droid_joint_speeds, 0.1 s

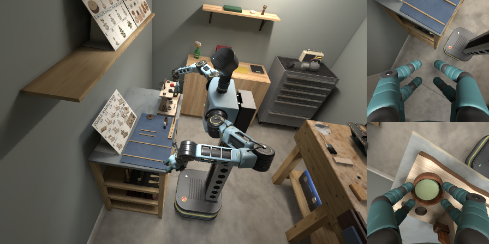R joints 64 76 -98 53 -73 59 34, 379 -639 67, 1 0 -100, -48 88 0, 50, tips 19 -33 131, 19 33 131, -19 33 131, -19 -33 131. L joints 74 135 -68 133 -59 76 -154, 263 419 341, 24 -26 -93, -87 -48 -9, 21, tips 19 18 131, 19 -19 131, -19 -19 131, -19 18 131. Torso joints 813. Base. Camera 240 979 1155, 0 -74 -67, -99 -10 11

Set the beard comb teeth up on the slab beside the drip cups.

[0.19, 0.22, 0.05, 0.30, -0.20, 0.17, 0.15, 0.54, 0.000, 0.000, 0.000, 0.000, 0.000, 0.000, 0.000, 0.000, 0.000, 0.000, 0.000, 0.000, 0.00, 0.01, 0.00, 0.00, 0.00, 0.00, -0.01, 0.81, 0.000, 0.000, 0.000, 0.000, 0.000, 0.000, 0.000, 0.000, 0.000, 0.000, 0.000, 0.000, 0.000, 0.000, 0.000, 0.00]
